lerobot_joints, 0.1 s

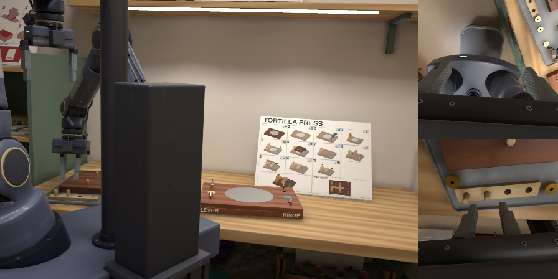R joints -17 43 -30 92 12 58 39, 472 -198 77, -17 19 -97, -78 -63 1, 32. L joints -60 23 -6 75 -9 99 55, 305 -52 403, 0 0 -100, 0 -100 0, 110. Torso joints 578. Base. Camera -648 466 436, 62 -76 -17, -77 -64 4
{"right_j1.pos": -17.3, "right_j2.pos": 42.6, "right_j3.pos": -29.5, "right_j4.pos": 92.4, "right_j5.pos": 11.6, "right_j6.pos": 58.2, "right_j7.pos": 38.8, "right_grip.pos": 30, "left_j1.pos": -60.4, "left_j2.pos": 23.0, "left_j3.pos": -5.5, "left_j4.pos": 75.1, "left_j5.pos": -9.3, "left_j6.pos": 98.6, "left_j7.pos": 55.0, "left_grip.pos": 100, "t1.pos": 578.3, "forward.pos": 0.0, "left.pos": 0.0, "turn_left.pos": 0.0}

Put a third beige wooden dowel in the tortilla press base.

{"right_j1.pos": -17.0, "right_j2.pos": 43.0, "right_j3.pos": -29.2, "right_j4.pos": 92.5, "right_j5.pos": 11.9, "right_j6.pos": 57.4, "right_j7.pos": 38.6, "right_grip.pos": 30, "left_j1.pos": -60.4, "left_j2.pos": 23.0, "left_j3.pos": -5.5, "left_j4.pos": 75.1, "left_j5.pos": -9.3, "left_j6.pos": 98.6, "left_j7.pos": 55.0, "left_grip.pos": 100, "t1.pos": 578.4, "forward.pos": 0.0, "left.pos": 0.0, "turn_left.pos": 0.0}
